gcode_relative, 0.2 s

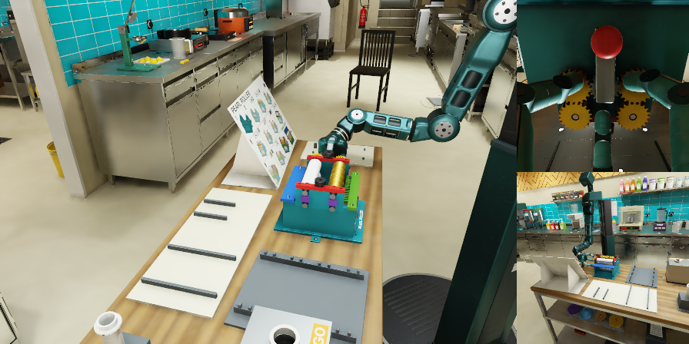R 178 448 95, -76 63 -17, -62 -61 49, 46, tips 0 -31 152, 28 16 152, -27 15 152. Base. Camera -646 1012 603, 82 -34 -47, -39 -92 -3

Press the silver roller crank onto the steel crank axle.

G91 G1 X7.1 Y-7.7 Z-1.4 A0.1 B0.7 C0.0 S46.1
